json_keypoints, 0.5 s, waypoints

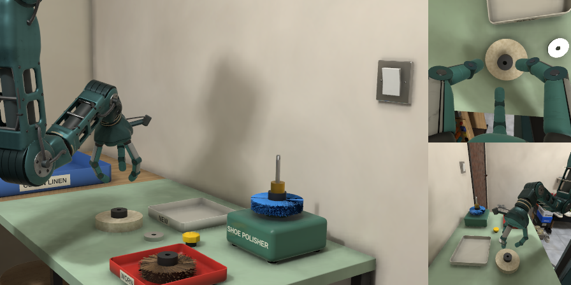R 262 343 139, 12 23 -96, -13 -96 -25, 57, tips 0 -37 152, 32 18 152, -32 18 152. Base. Camera 305 -1165 479, 13 98 -17, 99 -13 1
{"arm": {"points": [247.6, 315.0, 254.6, 267.6, 380.0, 148.5, 257.3, 306.1, 129.2], "thumb": [0.0, -36.9, 152.3], "index": [31.8, 18.4, 152.5], "middle": [-32.0, 18.4, 152.4]}, "base": [0.0, 0.0, 0.000]}

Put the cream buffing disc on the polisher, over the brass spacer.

{"arm": {"points": [257.8, 343.2, 193.8, 264.1, 381.9, 74.0, 252.6, 305.6, 73.6], "thumb": [0.0, -36.4, 152.3], "index": [32.2, 18.7, 152.4], "middle": [-32.0, 18.6, 152.3]}, "base": [-0.1, 0.0, 0.000]}
